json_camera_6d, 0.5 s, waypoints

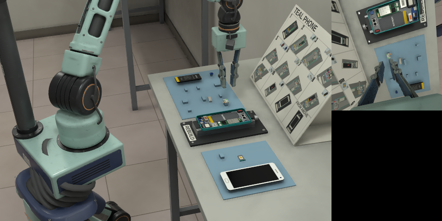R 204 -99 1569, 6 84 55, -98 16 -14, 20. Base. Camera 862, -5 -84 -54
{"arm": {"position": [0.204, -0.099, 1.569], "rotation": [0.206, 0.524, -0.826, -0.977, 0.161, -0.141], "gripper": 0.020}, "base": [0.000, 0.000, 0.000]}

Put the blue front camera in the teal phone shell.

{"arm": {"position": [0.168, -0.166, 1.728], "rotation": [0.207, 0.528, -0.823, -0.977, 0.161, -0.142], "gripper": 0.020}, "base": [0.000, 0.000, 0.000]}
